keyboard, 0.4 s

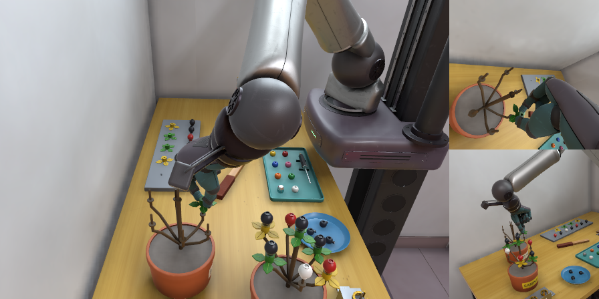R -23 370 425, 9 99 13, -71 -2 70, 0, tips 15 37 124, 16 58 125, 7 45 63, -10 42 56, -22 42 51. Camera 522, 2 54 84, 100 -3 0

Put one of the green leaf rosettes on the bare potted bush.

> f14
